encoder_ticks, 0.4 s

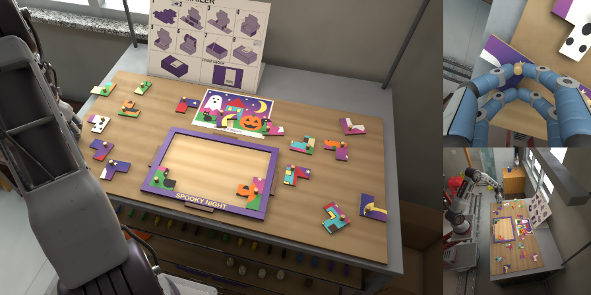R joints -46 45 96 0 39 111, 660 429 917, 0 0 -100, 43 -90 0, 7, tips 19 -10 146, 18 13 146, -18 6 144, -18 -6 144. Torso joints 480. Base. Camera 156 -192 1677, 60 17 -78, 26 -97 -1
1524,2556,3139,2045,2496,3310,7,19,-10,146,18,13,146,-18,6,144,-18,-6,144,480,0,0,2048

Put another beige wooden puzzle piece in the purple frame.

1528,2518,3141,2046,2532,3288,0,19,-1,143,18,1,142,-18,0,142,-18,0,142,480,0,0,2048
